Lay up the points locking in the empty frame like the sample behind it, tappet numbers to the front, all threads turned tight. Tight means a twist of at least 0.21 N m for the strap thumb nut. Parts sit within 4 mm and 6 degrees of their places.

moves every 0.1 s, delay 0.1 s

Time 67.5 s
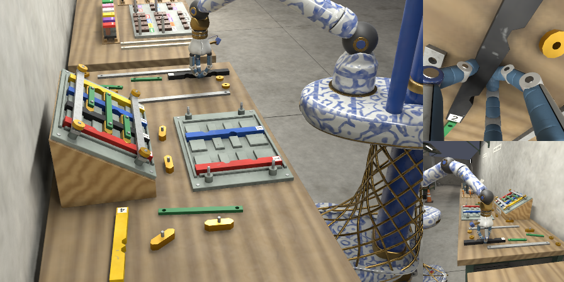C530 R488695708500600500519500402009t500472645i505502645m495502646e546597664

hold
hold
Rt500523490
hold
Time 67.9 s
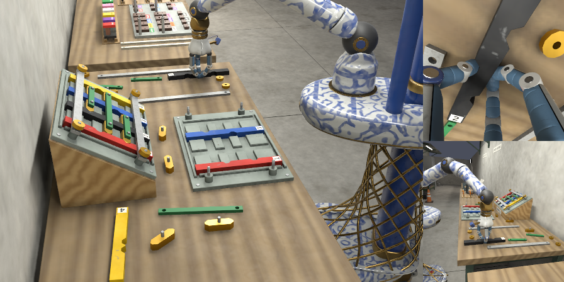C530 R488695708500600500519500402009t500472645i505502645m495502646e546597664

R500498501
hold
hold
hold
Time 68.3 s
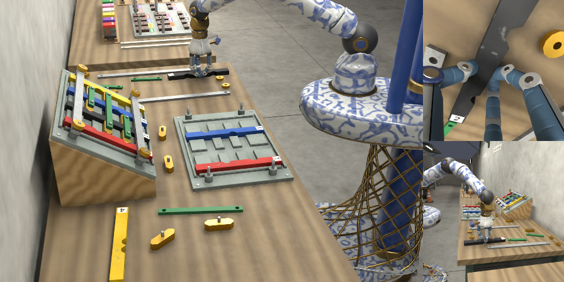C530 R488695708500600500519500402009t500472645i505502645m495502646e546597664

R501496500
R501494500
R500489500i471485474
R500483499501501500500
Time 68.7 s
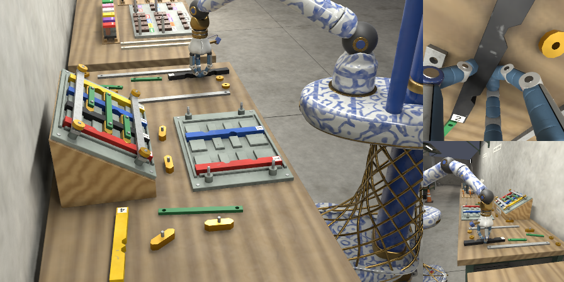C530 R488694708500600499519499402009t500472645i505501645m496501646e547596664

R500476496501503500500
R499468490500506500500
R498467481500512500500
R498470473501517500500e505485476
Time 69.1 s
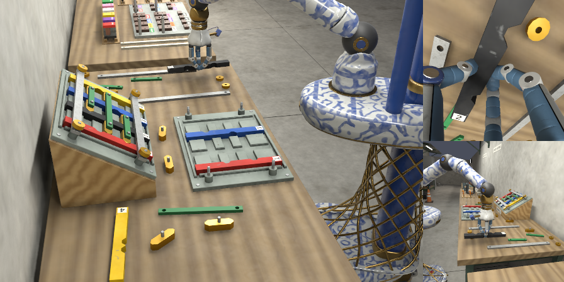C530 R487683704500600499509499400009t500472645i505501645m496501646e550590660

R498476466501521499500e504487471
R498482462500524499500e504489471
R498489461500525500500
R499494460501525500500
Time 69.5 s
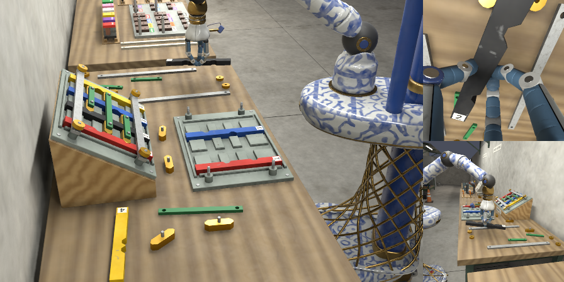C530 R486676691500600500479500402009t500472645i505501645m496501646e551586651

R500496460501525499500
R501497460500526499500
R501498461500526499500
R501497461500525500500e505500472
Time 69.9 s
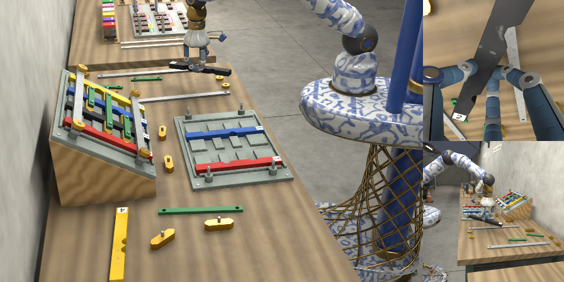C530 R486676671500600500440500420009t500472645i505501645m496501646e554583636

R502497461501525500500e506500471
R503497461501526499500e507500473
R504497462500526499500e508500475
R505497462500525499500
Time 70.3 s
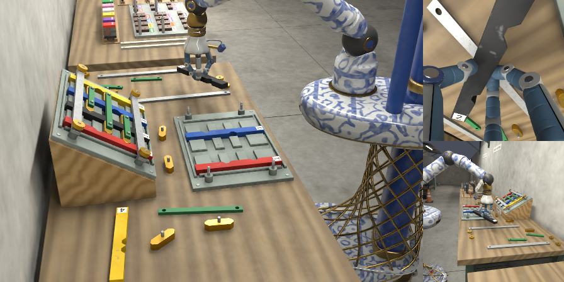C530 R486675656499600501417500445009t500472645i505501645m496501646e556583627

R506497462500526499500
R506497462501526499500
R507498462501525499500
R508498462500525500500
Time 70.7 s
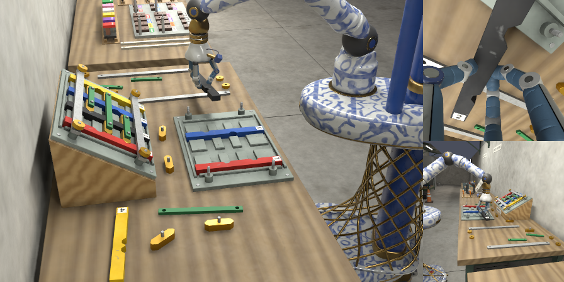C530 R488675640500600501402500480009t500472645i505501645m496501646e561584617

R509497462500526500500e512504474
R509497462500526499500
R510498462500526499500
R510497463500525499500
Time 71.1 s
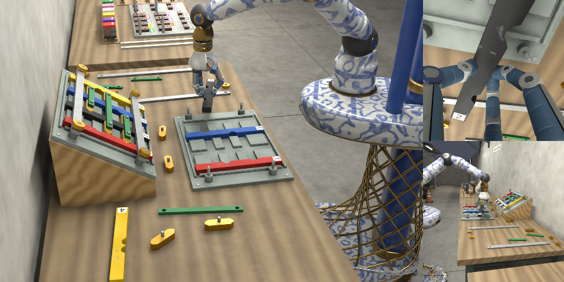C530 R492676621499600501403499524009t500472645i505501645m496501646e568585603

R511496464500525499500
R511497463501526499500
R513498463501526500500e515508477
R513498463500526500500
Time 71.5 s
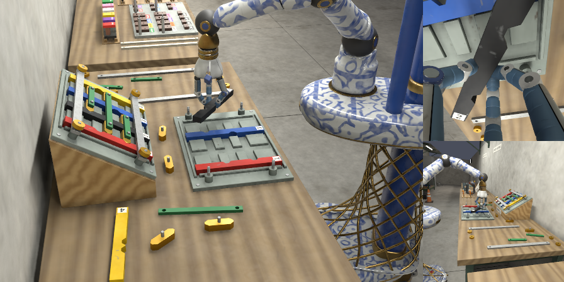C530 R497675605499600502419498559009t500472645i505501645m496501646e574588594

R514497464500526500500
R514497464500525500500
R515499464500525499500
R516501464500526499500
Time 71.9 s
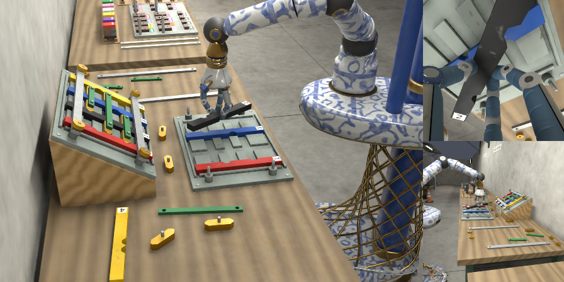C530 R502676589499600503447497585009t500472645i505501645m496501646e582591586

R516506466500525500500e515514481
R515511468499523500500
R513514474499519500500
R510513481500514500500
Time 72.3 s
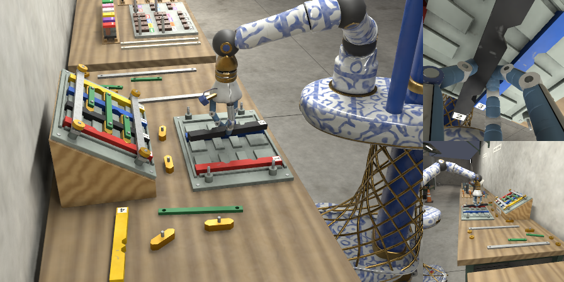C530 R508681575499600503478497598009t500472645i505501645m496501646e588597579

R506507489500509500500
R503502494499504500500
R501499499
hold
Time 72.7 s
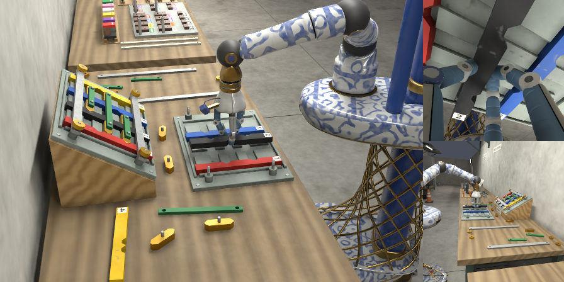C530 R510684571499600503487497599009t500472645i505501645m496501646e589599577

hold
hold
R501499500503502499500
R502502499508503499500
R502504499508502500500
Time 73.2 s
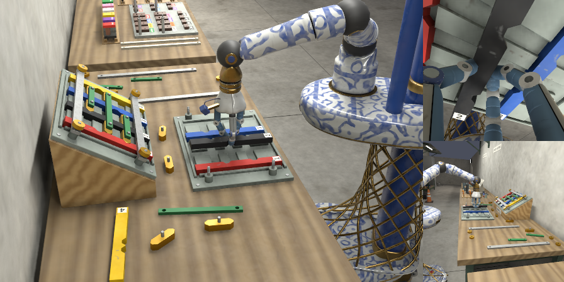C530 R510684571500600505488495599009t500472645i505501645m496501646e589600576

R501503499505502500500
R501504500
R501505500
R501505501500500500500
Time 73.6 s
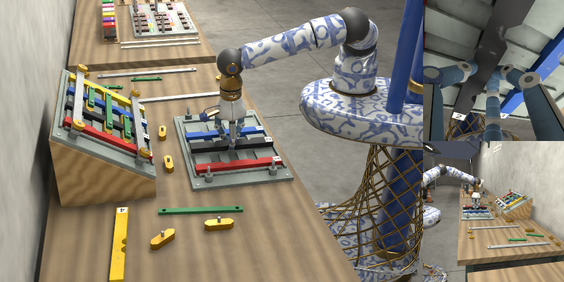C530 R511688571500599514491487599009t500472645i505501645m496501646e589605574

R500503500
R500500500
hold
hold
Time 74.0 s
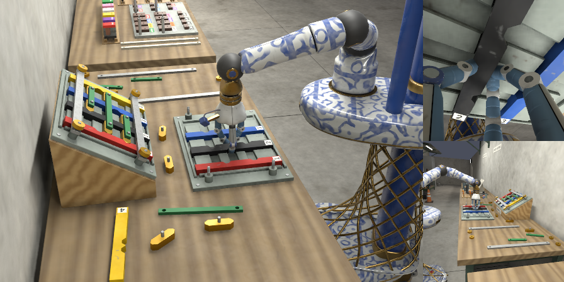C530 R511690571500599514491486599009t500472645i505501645m496501646e588606574

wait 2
R500498500
hold
R501498500
hold
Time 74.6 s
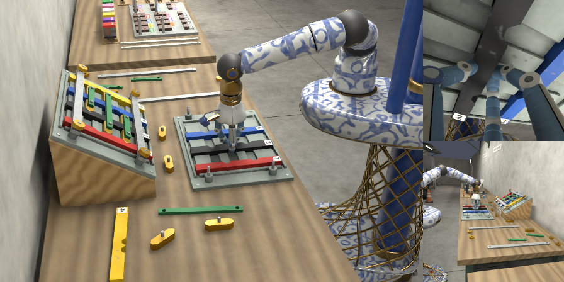C530 R511690571500599514491486599009t500472645i506501645m496501646e588606574

hold
R501500501t500512496i484492489m517490488
Rt500501500i499500500m500499500
R500499501t500499500i500501500m499501500
Rt500499500i500501500m498501500
R501499501t500499499i500501499m498501500
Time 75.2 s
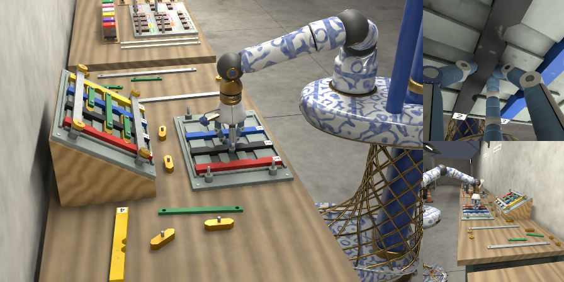C530 R510690571500599514491486599014t500469646i508502647m495502646e588606574

R501498501t500499499i501501499m497501500
R501497500t500492500i510507500m487507500
R500496500t500487500i517512500m481511500
R500495500t500489501i516511501m481512501
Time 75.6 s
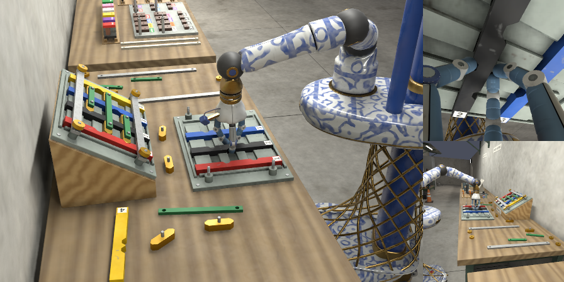C530 R511689571500599514491487599027t500463646i513506646m488506646e589605574

R500494501t500497501i511508501m488508501
R500493501t500503500
R500493500t500505500i502502500m498501500
R500494500t500505500
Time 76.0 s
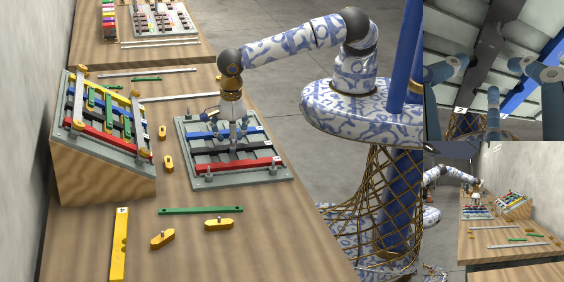C530 R511686572500599513491487599053t500458646i527515647m473516647e589604574

R500496500t500504500
Rt500504500
R500499500t500504500
Rt500505500
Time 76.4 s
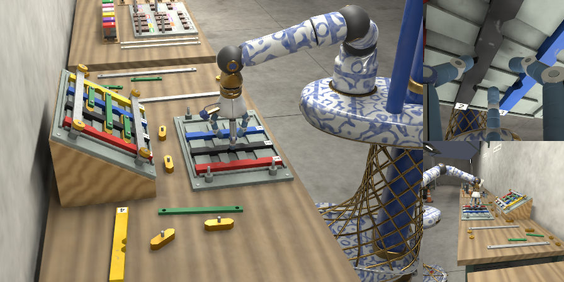C530 R511685571500599514491487599050t500463646i527516647m473516647e589603575

Rt500504500
R500499500
R500494501e501498498
R500486501e501490498
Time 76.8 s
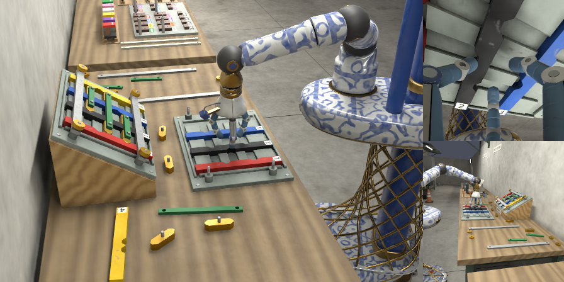C530 R511685571500599514491487599047t500468646i527516647m473516647e589603575

R500480500e500482499
R500476500e500478500
R500477500e500478500
R501482500e500480500
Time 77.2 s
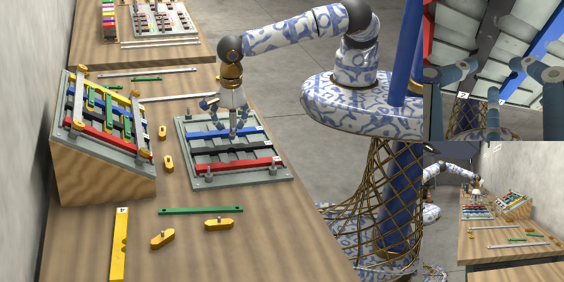C530 R511676571500599513491487599046t500468646i527516647m473516647e589594574

R500491500e499488499
R500497501
hold
hold
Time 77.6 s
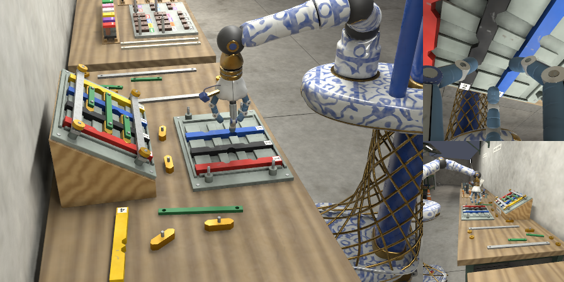C530 R511672572500599514491486599046t500468646i527516647m473516647e589591574

hold
hold
B500502501
B501506503
B503512506
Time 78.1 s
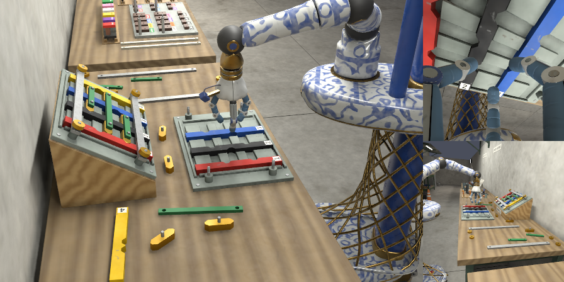C530 R511672571500599513490487599046t500468646i527516647m473516647e589591573

B505518509
B506523512
B506528514
B507533517
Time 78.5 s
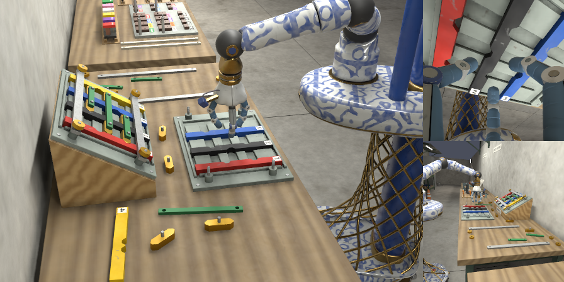C530 R509672560500599513488487598046t500468646i527516647m473516647e587591563

R500500499 B509537519
B510541521
B510545522
B510548524
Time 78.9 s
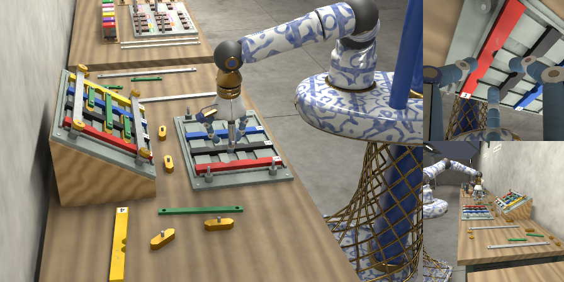C530 R507672537499599513482487597046t500468646i527516647m473516647e585591543

B511550526
B512552527
B512554527
B512554527
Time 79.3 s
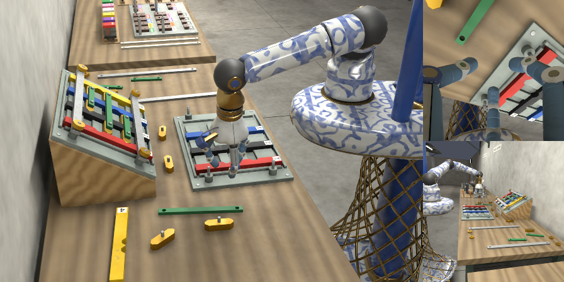C530 R507672510498599513475487596046t500468646i527516647m473516647e584591525

B511554527
B511553527
B511552527
B512551526
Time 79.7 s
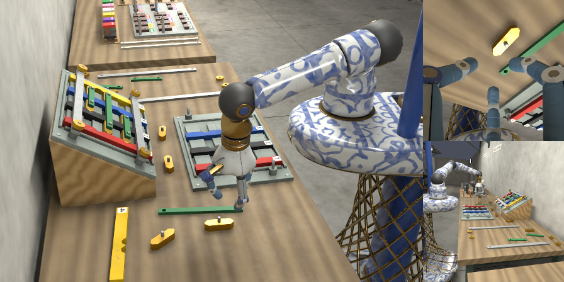C530 R509672478497599513467487594046t500468646i527516647m473516647e585591500

B511548524
B510545522
B509541521
B509537519
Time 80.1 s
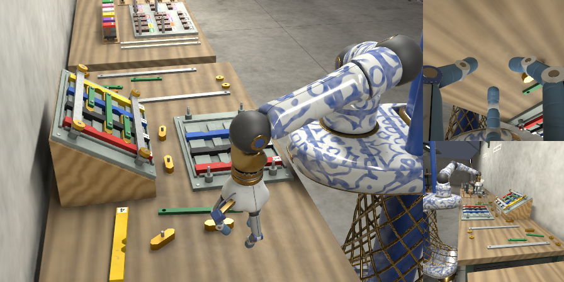C530 R514672447496599513460486591046t500468646i527516647m473516647e587591472

B508533517
B506529514
B505523512
B504517509
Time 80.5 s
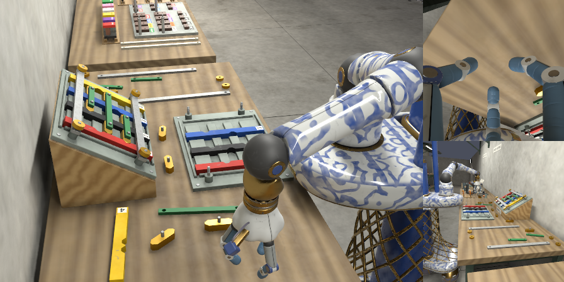C530 R518672428495599513455486588046t500468646i527516647m473516647e590591458

B503512506
B502507503
hold
hold
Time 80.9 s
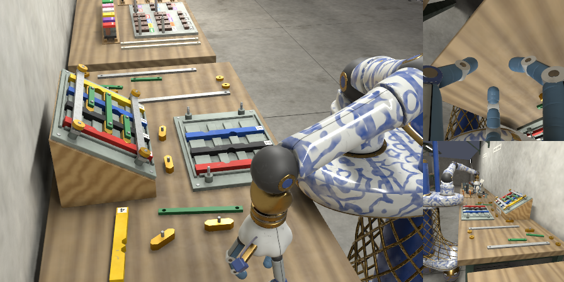C530 R519672422495599513454486588046t500468646i527516647m473516647e591591454

hold
hold
hold
hold
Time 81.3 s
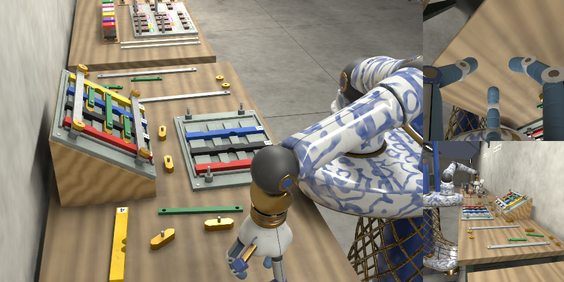C530 R519672422495599513454487588046t500468646i527516647m473516647e590591454

R496500502500498500500t500497500i503501500m498502500
R490501506500496499500t500494500i505503500m495503500
R478504514499491498500i505503500
R465506521498485498500
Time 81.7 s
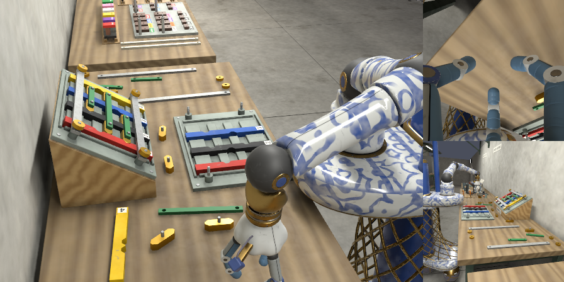C530 R514673425496599512448487584056t500463646i531518647m469518647e587591455

R455507527498481497500
R449507530498478497500
R447507531497477498500e456501509
R448508531497478498500e456505511
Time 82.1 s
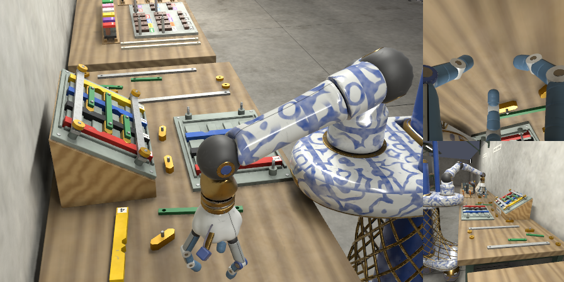C530 R496676436497600509426492567058t500463646i532519647m468519647e574589457

R448508531497478498500e454507514
R447508532497477498500
R447508532497477499500
R448508531497478499500
